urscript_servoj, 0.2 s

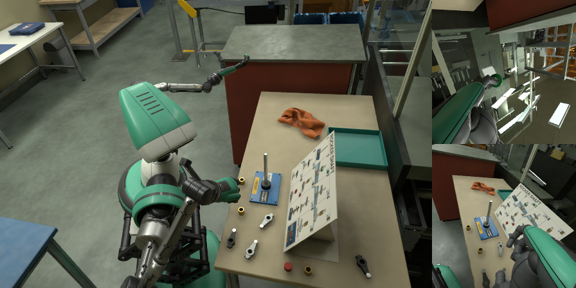R joints 88 103 -24 130 137 -84 26, 288 -236 1149, -15 31 -94, 91 42 -1, 29, tips 16 17 107, 16 78 108, 6 43 74, -10 40 66, -22 39 60. L joints 69 122 -59 123 -33 -47 -11, 448 599 1244, 28 55 79, -95 3 31, 96, tips 15 36 106, 22 -130 107, 4 -130 108, -13 -131 105, -30 -124 84. Torso joints 174. Base. Camera 293 -858 1922, 0 75 -66, 99 -11 -12
servoj([1.5411, 1.8062, -0.4105, 2.2656, 2.3908, -1.4708, 0.4451]) # right
rq_move(178) # right
set_thumb([0.016, 0.017, 0.107]) # right
set_index([0.016, 0.078, 0.108]) # right
set_middle([0.006, 0.043, 0.074]) # right
set_ring([-0.010, 0.040, 0.066]) # right
set_little([-0.022, 0.039, 0.060]) # right
servoj([1.2017, 2.1229, -1.0337, 2.1458, -0.5762, -0.8169, -0.1959]) # left
rq_move(0) # left
set_thumb([0.015, 0.036, 0.106]) # left
set_index([0.022, -0.130, 0.107]) # left
set_middle([0.004, -0.130, 0.108]) # left
set_ring([-0.013, -0.131, 0.105]) # left
set_little([-0.030, -0.124, 0.084]) # left
set_torso([0.174])
set_base([0.000, 0.000, 0.0000])

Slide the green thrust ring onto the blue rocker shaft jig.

servoj([1.5376, 1.7988, -0.4027, 2.2668, 2.3869, -1.4733, 0.4532]) # right
set_index([0.016, 0.078, 0.107]) # right
set_middle([0.006, 0.044, 0.075]) # right
set_little([-0.021, 0.039, 0.059]) # right
servoj([1.2025, 2.1225, -1.0368, 2.1424, -0.5804, -0.8150, -0.1909]) # left
set_thumb([0.015, 0.037, 0.106]) # left
set_index([0.000, -0.124, 0.106]) # left
set_middle([0.026, -0.129, 0.106]) # left
set_ring([-0.013, -0.131, 0.104]) # left
set_little([-0.031, -0.126, 0.084]) # left
set_base([0.001, -0.020, 0.0003])
